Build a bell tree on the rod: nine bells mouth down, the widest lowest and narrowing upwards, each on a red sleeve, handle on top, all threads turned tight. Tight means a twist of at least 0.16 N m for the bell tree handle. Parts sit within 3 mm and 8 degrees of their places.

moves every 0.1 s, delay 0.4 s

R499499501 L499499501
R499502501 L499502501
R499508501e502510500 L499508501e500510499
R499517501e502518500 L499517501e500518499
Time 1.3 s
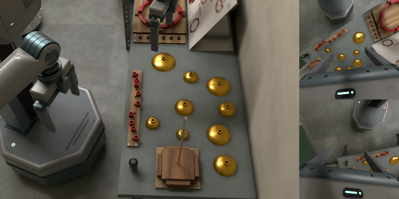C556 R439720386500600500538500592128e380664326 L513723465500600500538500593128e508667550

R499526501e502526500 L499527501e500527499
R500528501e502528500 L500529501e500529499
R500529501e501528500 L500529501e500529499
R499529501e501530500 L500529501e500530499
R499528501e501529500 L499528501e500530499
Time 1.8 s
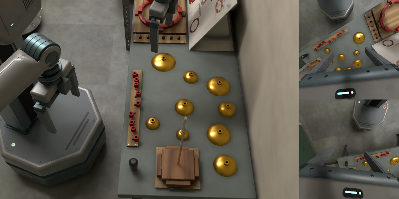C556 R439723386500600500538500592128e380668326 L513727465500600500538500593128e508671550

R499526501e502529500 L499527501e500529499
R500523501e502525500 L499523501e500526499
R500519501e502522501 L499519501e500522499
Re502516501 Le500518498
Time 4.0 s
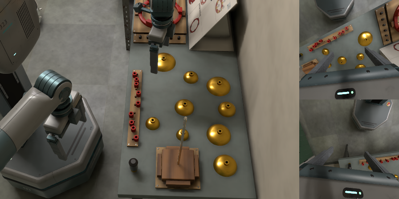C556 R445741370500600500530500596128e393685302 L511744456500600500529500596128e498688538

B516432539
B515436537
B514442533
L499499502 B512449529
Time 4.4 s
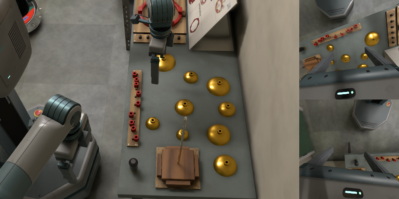C556 R454741351500600500519500598128e410685278 L510744444500600500519500598128e488688524

B510457524
B507466520
B505476514
B503487508
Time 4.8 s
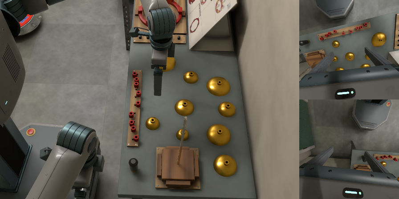C556 R464741335500600500509500600128e427685259 L511744433500600500509500600128e481688511

hold
hold
hold
hold
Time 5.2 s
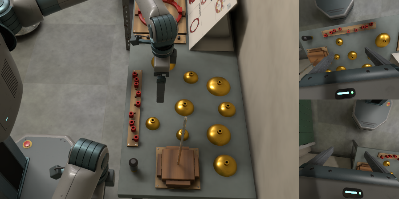C556 R470741327500600500504500600128e436685251 L512744428500600500504500600128e478688506

hold
hold
hold
hold
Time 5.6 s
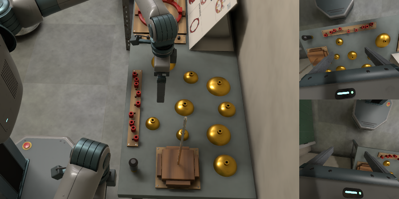C556 R470741328500600500503500600128e435685251 L512744428500600500503500600128e478688506

R499499501500507500460 L499499501500481500460
R499499502500513500460 L499499502500464500460
R501499507500514501460 L499499507500463501460
R503499515500511502460 L500499514499473502460
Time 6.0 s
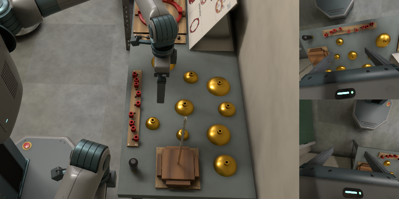C556 R470741327500600500504500600128e435685251 L512744428500600500503500600128e478688505

R506499527501511505460 L500499523498482505460
R509500538502514508460 L501499531497483508480
R511500546503518511460e541497533 L502500537495481510500
R512501550504521512483e541498536 L502500540494479512500
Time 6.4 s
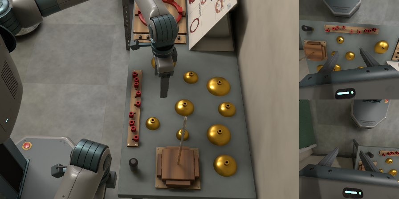C556 R470741328499600500515500599088e437684252 L512744429500600500474500597069e478688507

R512502552505522513500e537499534 L502501542493478512500
R512503552506522512500 L502502542493478512500
R512505552507522512500 L502503542492478511500
R513506551508522512500 L502504542491478511500
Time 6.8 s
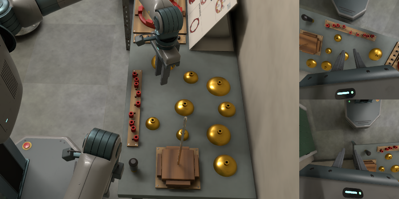C556 R473741339491600503529500596031e448683261 L512744438492600496456500590034e474690514

R513507551509522511500 L502505542490478510500
R513508550509522511500 L503506541490478510500
R513510549510523510500 L503508540489478509500e476511529
R513512547510523510500 L503510539489478509500
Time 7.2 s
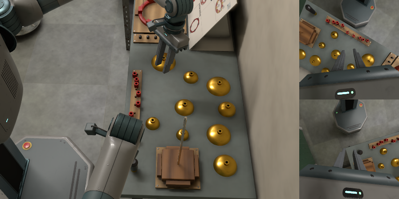C556 R477743355479597512551500586031e458685270 L513745451482597484436500577034e467693524

R512514545511523509500e510520512 L503512539488478508500
R512516544512522508500 L502514538488478507500
R512519542513522507500 L502517536488478506500
R511522539513522507500 L502520533487478505500
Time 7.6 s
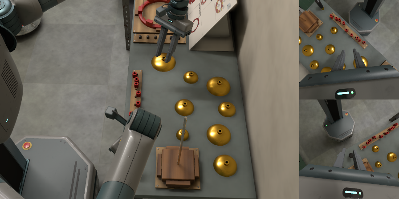C556 R481745371472592527570500571031e464690277 L514748463477592468420500559034e459697534

R511525535513523506500 L503523529487478504500
R510528531513523506500 L503526526486478504500
R508531525514522505500 L502529521487478503500
R506532519513520504500 L501530516487479502500
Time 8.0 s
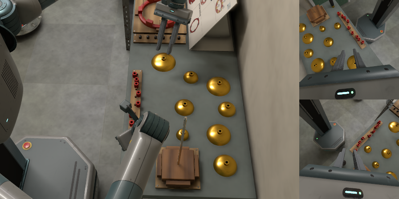C556 R485751385472585544585500553031e465698279 L515752475480585451408500539034e450702543

R503530512511516502500 L500527510490484501500
R501525506507511501500 L500523506493489501500
R500517502504506500500 L500515502
L500508501499497500500
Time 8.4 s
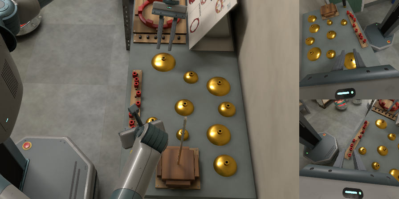C556 R488760394479576561595501531031e463709277 L516761483489576436401500516034e440708549

hold
hold
hold
hold
